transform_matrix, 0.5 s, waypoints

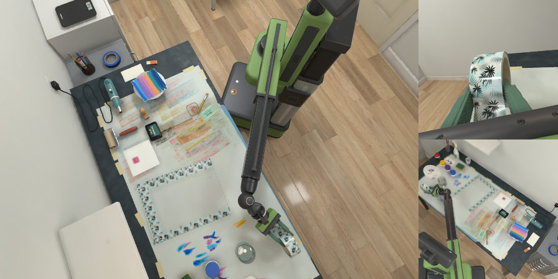R -263 984 93, -88 37 -29, 39 92 0, 48. Camera 104 992 1278, 9 -28 -96, -95 -31 0
matrix: -0.263 0.391 -0.882 -0.263 0.114 0.921 0.374 0.984 0.958 -0.002 -0.287 0.093; gripper: 0.048

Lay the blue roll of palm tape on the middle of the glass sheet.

matrix: -0.087 0.634 -0.768 -0.090 0.119 0.772 0.624 0.907 0.989 -0.037 -0.143 0.136; gripper: 0.039
